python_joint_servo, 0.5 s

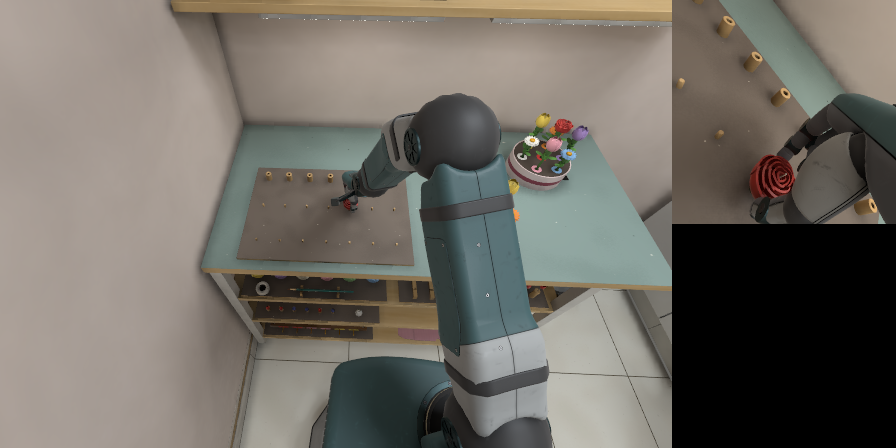R joints -21 46 104 -7 0, 608 224 46, 0 0 -100, 94 35 0, 25, tips 15 18 124, 15 73 126, 6 43 74. Torso joints 629. Camera 11 183 790, 56 8 -82, 14 -99 0
arm.servo_j([-0.362, 0.797, 1.823, -0.129, 0.006])
arm.gripper.move(0.025)
arm.move_thumb(0.015, 0.018, 0.124)
arm.move_index(0.015, 0.073, 0.126)
arm.move_middle(0.006, 0.043, 0.074)
torso.move(0.629)

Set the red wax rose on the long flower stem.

arm.servo_j([-0.321, 0.668, 1.887, -0.064, 0.001])
arm.gripper.move(0.009)
arm.move_thumb(0.015, 0.022, 0.124)
arm.move_index(0.015, 0.069, 0.125)
arm.move_middle(0.006, 0.043, 0.072)
